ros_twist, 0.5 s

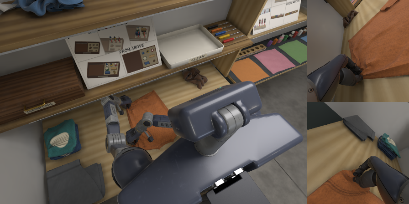R 348 163 21, 0 0 -100, 1 100 0, 0, tips 16 38 125, 22 52 126, 8 50 127, -13 47 122, -28 49 109. L 627 107 17, 12 2 -99, -23 97 -1, 0, tips 15 -37 125, 22 -51 126, 5 -51 126, -12 -47 121, -28 -49 110. Base. Camera -43 194 1063, 50 -22 -84, -43 -90 -1

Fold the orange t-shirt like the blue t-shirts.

right_twist: {linear: {x: 0.004, y: -0.053, z: 0.078}, angular: {x: -0.02, y: 0.00, z: 0.00}}
right_gripper: {position: 0.000}
right_thumb: {thumb_x: 0.000, thumb_y: 0.000, thumb_z: 0.000}
right_index: {index_x: 0.000, index_y: 0.000, index_z: 0.000}
right_middle: {middle_x: 0.000, middle_y: 0.000, middle_z: 0.000}
right_ring: {ring_x: 0.000, ring_y: 0.000, ring_z: 0.000}
right_little: {little_x: 0.000, little_y: 0.000, little_z: 0.000}
left_twist: {linear: {x: -0.006, y: -0.007, z: 0.029}, angular: {x: 0.01, y: 0.00, z: 0.00}}
left_gripper: {position: 0.000}
left_thumb: {thumb_x: 0.000, thumb_y: 0.000, thumb_z: 0.000}
left_index: {index_x: 0.000, index_y: 0.000, index_z: 0.000}
left_middle: {middle_x: 0.000, middle_y: 0.000, middle_z: 0.000}
left_ring: {ring_x: 0.000, ring_y: 0.000, ring_z: 0.000}
left_little: {little_x: 0.000, little_y: 0.000, little_z: 0.000}
cmd_vel: {linear: {x: 0.000, y: 0.000}, angular: {z: 0.000}}
